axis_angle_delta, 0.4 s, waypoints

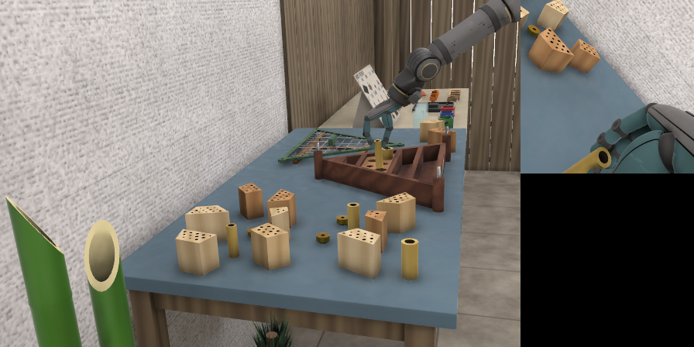R 555 270 151, 0 0 -100, 95 32 0, 8, tips 12 28 104, 21 51 106, 5 46 104. Base. Camera -72 1473 491, 62 -73 -28, -78 -63 -8

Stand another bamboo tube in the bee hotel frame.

position: 8.6 -11.3 -1.1; rotation: 0.11 -0.97 -0.23 0.2; gripper: 0.0; thumb: 0.3 1.4 -0.5; index: -0.3 -1.2 -0.4; middle: 0.0 -0.2 -0.1
